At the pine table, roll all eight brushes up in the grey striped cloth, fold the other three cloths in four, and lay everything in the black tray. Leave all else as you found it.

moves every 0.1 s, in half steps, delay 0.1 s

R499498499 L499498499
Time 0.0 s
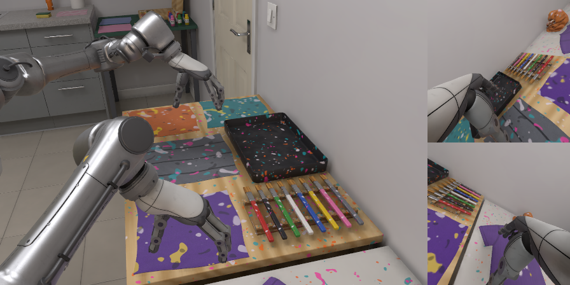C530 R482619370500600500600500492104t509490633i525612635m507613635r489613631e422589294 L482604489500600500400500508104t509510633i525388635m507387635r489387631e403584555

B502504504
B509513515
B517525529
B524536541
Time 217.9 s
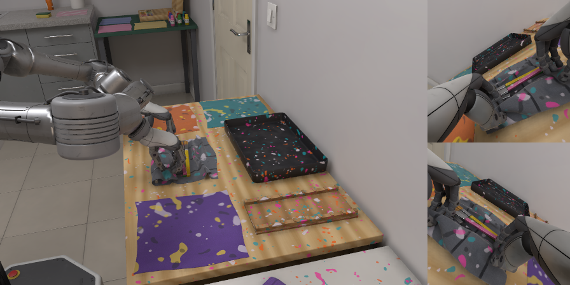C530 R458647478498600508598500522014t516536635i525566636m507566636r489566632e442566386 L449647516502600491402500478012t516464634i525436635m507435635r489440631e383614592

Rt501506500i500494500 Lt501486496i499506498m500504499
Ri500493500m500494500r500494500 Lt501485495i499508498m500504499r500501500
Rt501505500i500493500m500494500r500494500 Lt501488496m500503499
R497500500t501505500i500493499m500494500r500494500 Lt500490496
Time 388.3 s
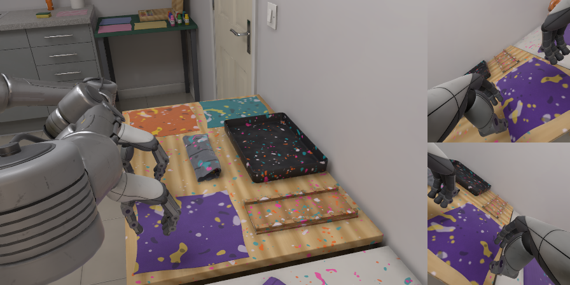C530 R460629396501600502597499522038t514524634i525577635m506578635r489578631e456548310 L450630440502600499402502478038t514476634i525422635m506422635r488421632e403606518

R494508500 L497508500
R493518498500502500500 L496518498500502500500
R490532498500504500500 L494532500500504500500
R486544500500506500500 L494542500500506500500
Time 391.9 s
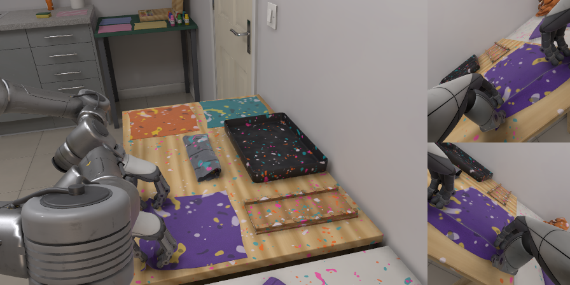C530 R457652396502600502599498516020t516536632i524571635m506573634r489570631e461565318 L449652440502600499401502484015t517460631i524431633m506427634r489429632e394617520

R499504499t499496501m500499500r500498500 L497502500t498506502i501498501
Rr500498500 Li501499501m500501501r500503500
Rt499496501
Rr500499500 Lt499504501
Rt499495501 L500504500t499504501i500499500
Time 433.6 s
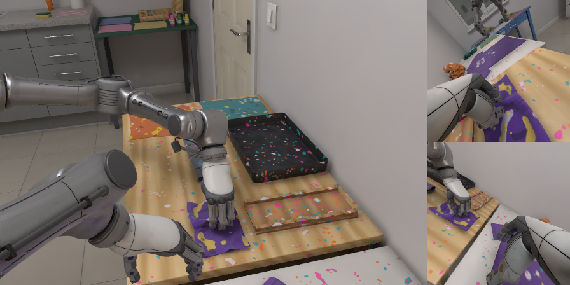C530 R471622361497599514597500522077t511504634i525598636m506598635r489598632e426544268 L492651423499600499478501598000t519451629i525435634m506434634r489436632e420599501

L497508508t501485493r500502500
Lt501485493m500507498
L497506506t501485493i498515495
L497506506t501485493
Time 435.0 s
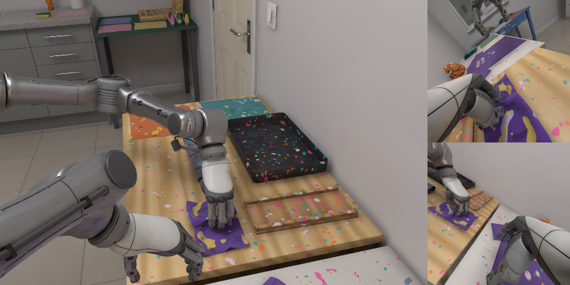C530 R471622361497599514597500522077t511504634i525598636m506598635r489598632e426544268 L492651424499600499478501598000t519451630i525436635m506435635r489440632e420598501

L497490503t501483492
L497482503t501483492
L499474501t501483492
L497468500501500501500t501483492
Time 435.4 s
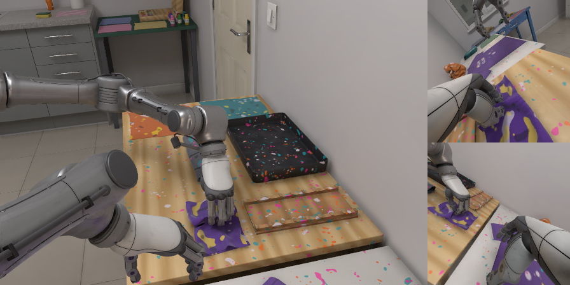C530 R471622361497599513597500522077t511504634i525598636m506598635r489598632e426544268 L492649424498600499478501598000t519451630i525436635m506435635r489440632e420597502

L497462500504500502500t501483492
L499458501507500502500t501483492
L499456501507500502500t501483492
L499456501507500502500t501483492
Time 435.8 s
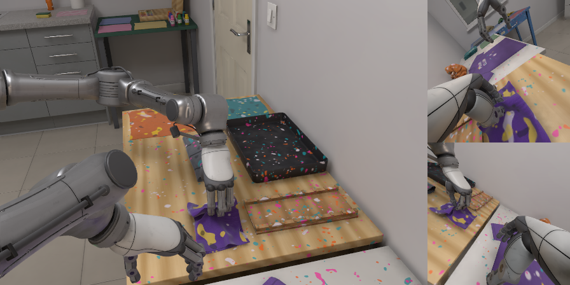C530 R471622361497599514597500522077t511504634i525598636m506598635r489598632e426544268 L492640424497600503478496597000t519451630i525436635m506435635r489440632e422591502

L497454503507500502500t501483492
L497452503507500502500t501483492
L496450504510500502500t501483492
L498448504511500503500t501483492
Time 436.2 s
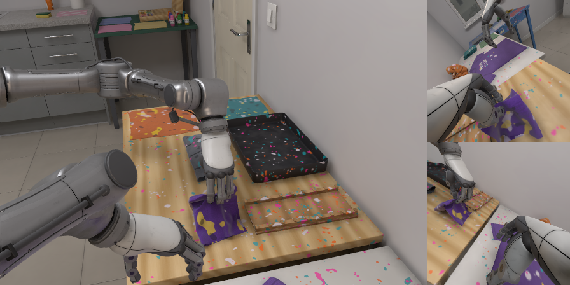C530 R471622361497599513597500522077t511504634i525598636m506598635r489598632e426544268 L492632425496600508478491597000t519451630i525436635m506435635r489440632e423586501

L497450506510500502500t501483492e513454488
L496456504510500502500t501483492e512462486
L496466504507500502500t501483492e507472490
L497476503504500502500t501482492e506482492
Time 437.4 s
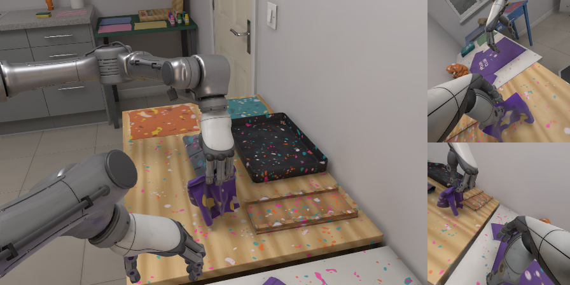C530 R471622361497599514597500522077t511504634i525598636m506598635r489598632e426544268 L492620426494598517478482596000t519451631i525436635m507435635r489441632e426575498

Lt501482491
Lt501482491
Lt501482491
Lt501482491
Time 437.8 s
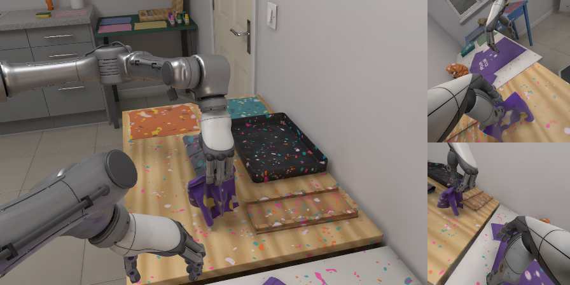C530 R471622361497599514597500522077t511504634i525598636m506598635r489598632e426544268 L492620426494598517478482596000t519451631i524436635m507436635r489441632e426575498

Lt501482491
Lt501482491
Lt501482491
Lt501482491
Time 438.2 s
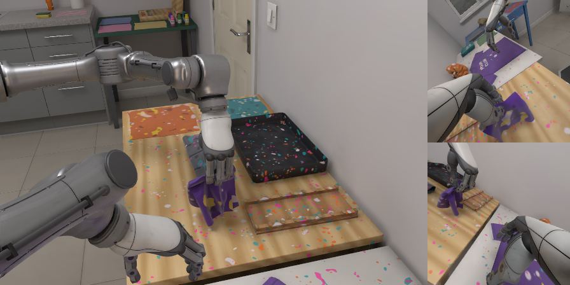C530 R471622361497599514597500522077t511504634i525598636m506598635r489598632e426544268 L492620426494598517478482596000t519451631i524436635m507436635r489441632e426575498

Lt501482491
Lt501482491
Lt501482491
L496498507t501482491
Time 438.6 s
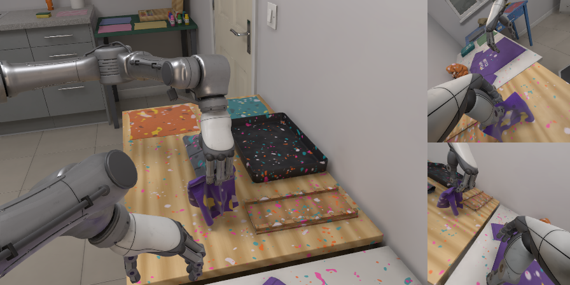C530 R471622361497599514597500522077t511504634i525598636m506598635r489598632e426544268 L492620426494598517478482596000t519451631i524436635m507436635r489441632e426575498

L492496521t501482491
L486494538503500500500t501482491
L480492558t501482491
L477492572503500500500t501482491
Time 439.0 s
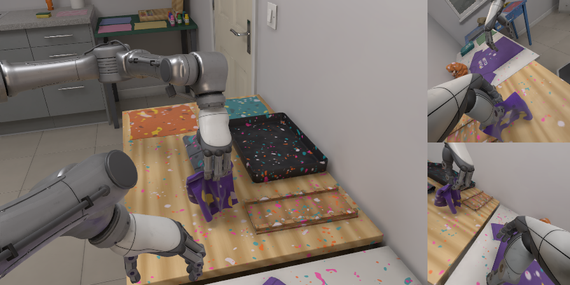C530 R471622361497599514597500522077t511504634i525598636m506598635r489598632e426544268 L490619433494598518478481596000t519451631i524436635m507436635r489441632e423575504

L477492580506500500500t501482491
L479492573507500502500t501482491
L483492555507500502500t501482491
L489496532507500502500t501482491
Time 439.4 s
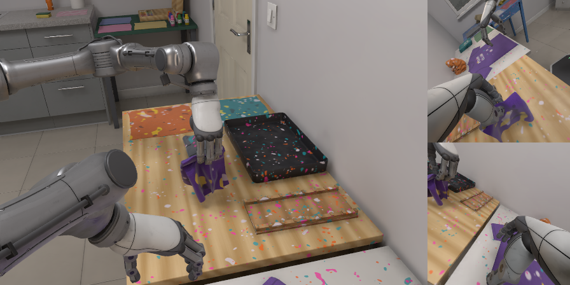C530 R471622361497599514597500522077t511504634i525598636m506598635r489598632e426544268 L486618447494598521478478595000t519451631i524436635m507436635r489441632e417574511

L496502507507500502500t501482491
L500510489507500502500t501482491
L502516476507500502500t501482491
L504520469507500502500t501482491e520500472
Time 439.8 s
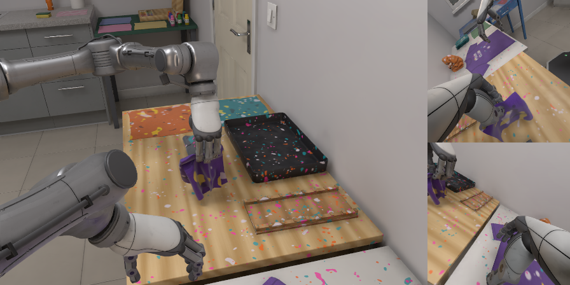C530 R471622361497599513597500522077t511504634i525598636m506598635r489598632e426544268 L485620447492596527479472594000t519451631i524436635m507436635r489441632e418574511

Re504502502 L505524465506500500500t501482491
L505526462504500502500t501482491
L505528462504500502500t501482491
L505536459t501482491
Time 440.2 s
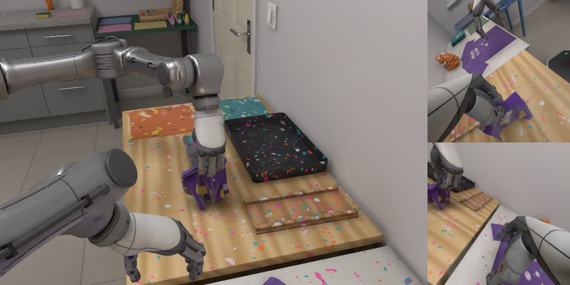C530 R471622361497599514597500522077t511504634i525598636m506598635r489598632e426544268 L487625440491595530479469593000t519451631i524436635m507436635r489441632e421573506

L509538455504500499500t501482491
L508540453t501482491
L508538453503500500500t501482491
L508538453t501482491
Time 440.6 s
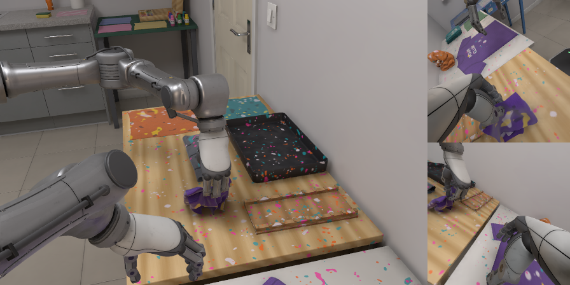C530 R471622361497599513597500522077t511504634i525598636m506598635r489598632e426544268 L489633431491594533479466592000t519451631i524436635m507436635r489441632e426577498

L508534453t501482491
L508532456t501482491
L507528458t501482491
L505526459t501482491
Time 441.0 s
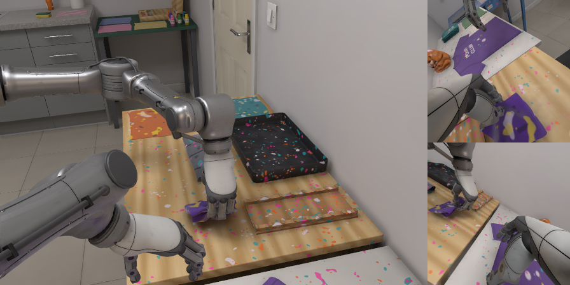C530 R471622361497599513597500522077t511504634i525598636m506598635r489598632e426544268 L492642420490594533479465592000t519451631i524436635m507436635r489441632e431583486

L507522461t501482491
L506518463t501482491
L506512466497500497500t501482491
L504508469t501482491
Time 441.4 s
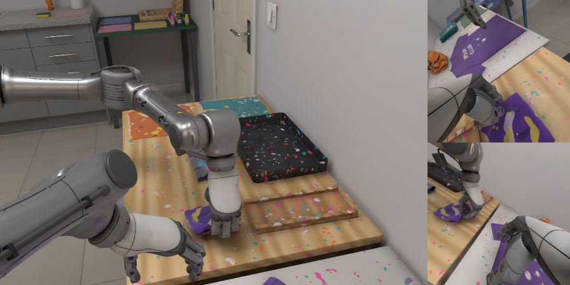C530 R471622361497599513597500522077t511504634i525598636m506598635r489598632e426544268 L494646411491594533479466592000t519451631i524436635m507436635r489441632e433585479

L503508472496502498500t501482491
L503506475496500498500t501482491
L503504480496500498500t501482491
L500500489t501482491
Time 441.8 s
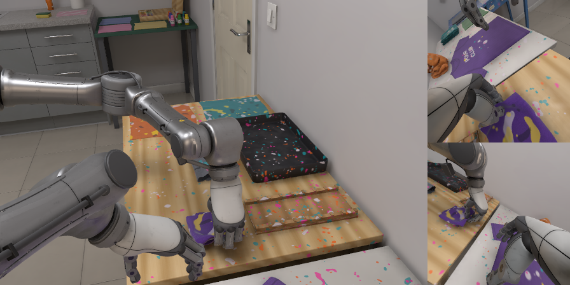C530 R471622361497599513597500522077t511504634i525598636m506598635r489598632e426544268 L495648406491595531479468592000t519451631i524436635m507436635r489441632e433587475

Lt501482491
L499498501499500499500t501482491
L499498501t501482491
Lt501482491
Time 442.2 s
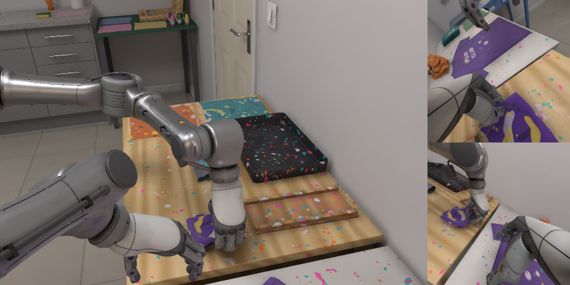C530 R471622361497599513597500522077t511504634i525598636m506598635r489598632e426544268 L496648405492595530479469593000t519451631i524436635m507436635r489441632e433587474

Lt501482491
Lt501486494i499515495m499507497
Lt500491497i499512496m499505498
L497496500497500500500t500493497i499511496
Lt499499500i499506498m500503499r500497500
L497496500496500498500t498508502i499501500m500501500r500494500
L499496499496500498500t497515503i500495500m500496500r500490500
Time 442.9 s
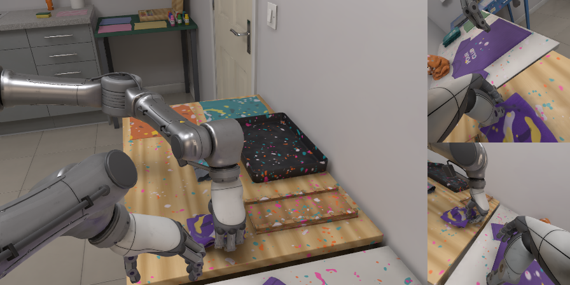C530 R471622361497599514597500522077t511504634i525598636m506598635r489598632e426544268 L496648405492596528479470593000t518452632i525437635m506436635r489441632e433588474

L499496499493500498500t498512502i500497500m500498500r500495500
L499496499493500498500t498510501i500494500m500495500r500495500
L499494499493498498500t500502500i500499500m500499500r500499500
L497484494493500498500t499503500i500496500m500496500r500496500
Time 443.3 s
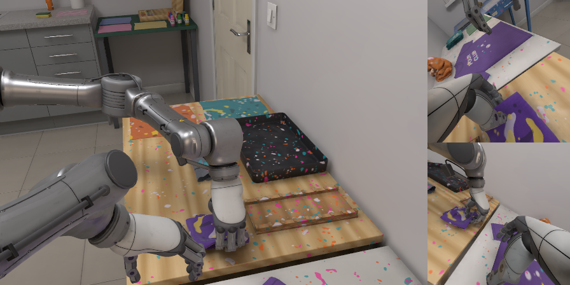C530 R471622361497599514597500522077t511504634i525598636m506598635r489598632e426544268 L496647404493597524479475595018t516467634i525433635m506432635r489432632e433589476

L497474491492500500500t500501500i500498500m500498500r500498500
L499466493490500498500t499505500i500495500m500495500r500495500
L499462499489498497500t500502500i500498500m500498500r500498500
L496458504489496497500t499505500i500496500m500496500r500495500
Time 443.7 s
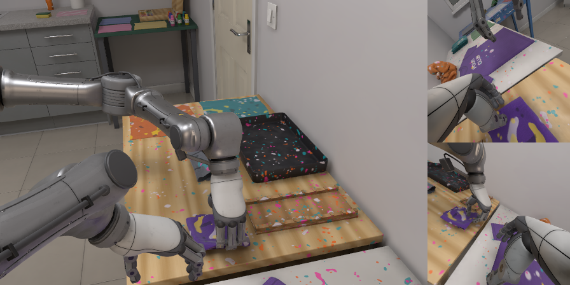C530 R471622361497599514597500522077t511504634i525598636m506598635r489598632e426544268 L496643402494598519478480596023t515469634i525430635m506429635r489429632e433588477

L491456511490492498500t500502500i500498500m500498500r500498500e494486528
L488454517490486498500t499505500i500495500m500495500r500495500e492486535
L485454519490482498500t500502500i500498500m500498500r500499500e486488544
L483462522492480497500t499504500i500496500m500496500r500496500
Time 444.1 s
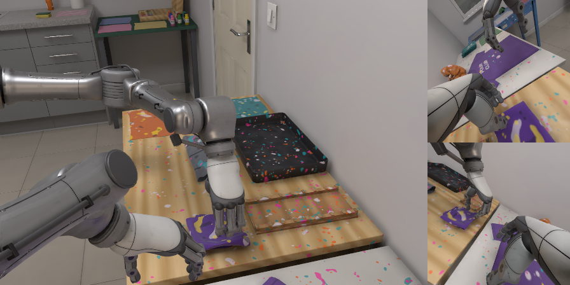C530 R471622361497599514597500522077t511504634i525598636m506598635r489598632e426544268 L495634403495599511472488595031t515473634i525426635m506425635r489425632e431585484

L480470525492480497500t500502500i500499500m500499500r500499500
L477478528494478497500t499505500i500495500m500495500r500495500
L471482530496476498500t500502500i500498500m500498500r500498500
L464486537497472500500t499504500i500495500m500495500r500495499
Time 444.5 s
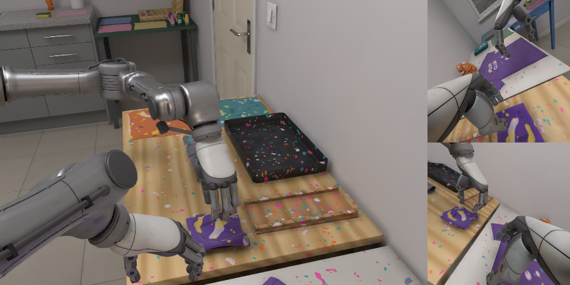C530 R471622361497599514597500522077t511504634i525598636m506598635r489598632e426544268 L491628408496600505458494590038t514477634i525422635m506422635r489421632e427585495

L455488543496470498500t500501500i500499500m500499500r500499499
L451488547497468497500t499505500i500496500m500496500r500496500
L447490548499466499500t500502500i500499500m500499500r500499500
L444490551497466500500t499505500i500496500m500496500r500495500
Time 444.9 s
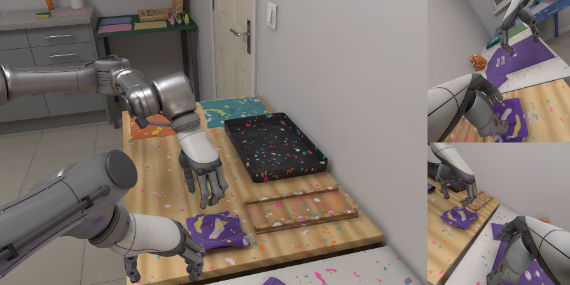C530 R471622361497599514597500522077t511504634i525598636m506598635r489598632e426544268 L483625416497600502439497579045t514480634i525418635m507418635r489418631e419586507

L444490551496466498500t500501500i500499500m500499500r500499500
L444492551499466499500t499504500i500495500m500496500r500496500
L445494550499466499500t500501500i500498500m500499500r500499500
L449494546499470499500t499505500i500495500m500495500r500495500
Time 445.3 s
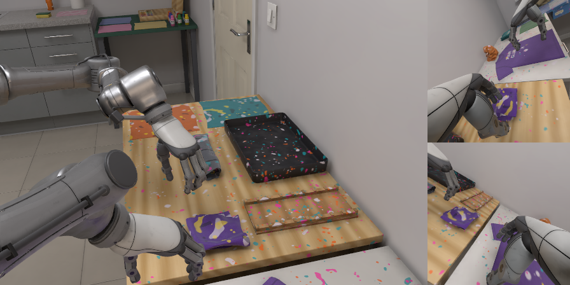C530 R471622361497599514597500522077t511504634i525598636m506598635r489598632e426544268 L471623426499600499421500561052t513483634i525415635m507415635r489414631e409588519

L454494539500474500500t500501500i500499500m500499500r500499500
L460496533500478500500t499504500i500496500m500496500r500496500
L468498528500482500500t500501500i500499500m500499500r500499500
L477498519500488500500t499505500i500496500m500495500r500495500
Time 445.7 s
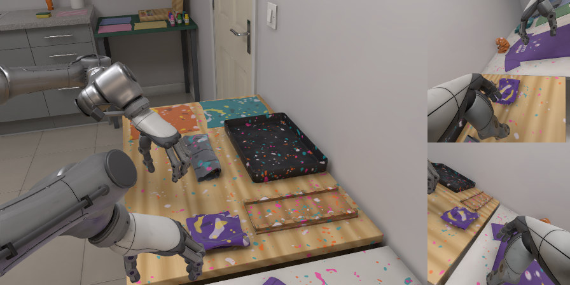C530 R471622361497599514597500522077t511504634i525598636m506598635r489598632e426544268 L462622435501600498410502544059t512487634i525411635m507412635r489411631e401590526

L486496511500492500500i500496500m500496500
L493498504
hold
hold
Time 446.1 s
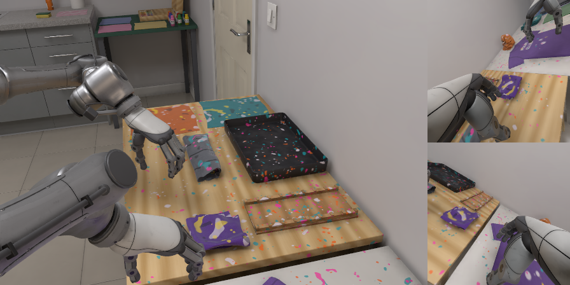C530 R471622361497599513597500522077t511504634i525598636m506598635r489598632e426544268 L459622437502600497407502538068t512491634i525407635m507407635r489406631e398590528

hold
B500501500
B500505500
B500513500
B501521499
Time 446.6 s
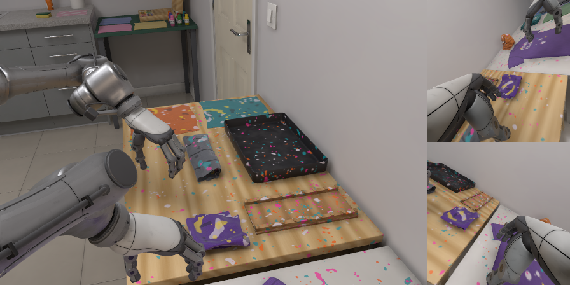C530 R471622361497599514597500522077t511504634i525598636m506598635r489598632e426544269 L459622438501600498407502538068t512491634i525406635m507407635r489406631e398590529

B501528499
B501535499
B500542500
B501548499
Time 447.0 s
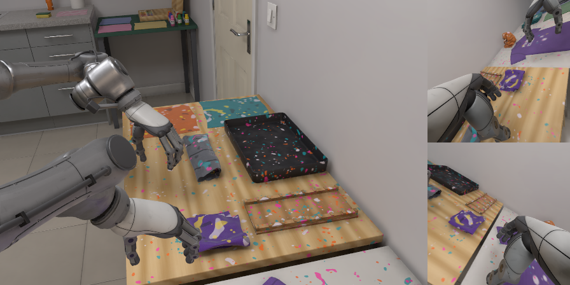C530 R469622372497599514598500522077t511504634i525598636m506598635r489598632e424544280 L457622449501600498408502538068t512491634i525406635m507407635r489406631e396590540

B501553499
B501558499
B501563499
B502567499
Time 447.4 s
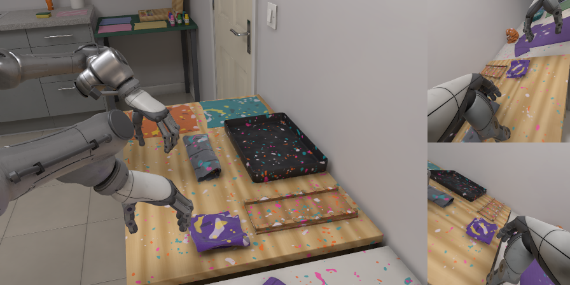C530 R464622393497599514598500522077t511504634i525598636m506598635r489598632e419544301 L452622470501600498408502538068t512491634i525406635m507407635r489406631e392590561

B502570499
B502572499
B501573498
B501574499
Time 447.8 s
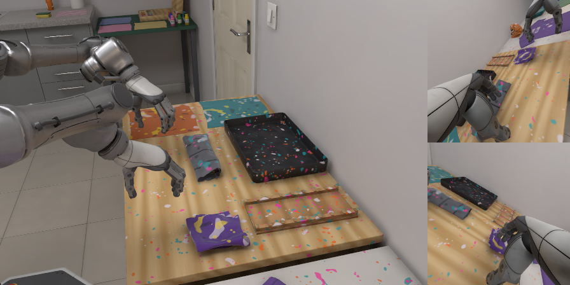C530 R458622422497599514598500522077t511504634i525598636m506598635r489598632e413544329 L447622499501600498408502539068t512491634i525406635m507407635r489406631e387590590

B501574499
B502573499
B502570499
B502568499
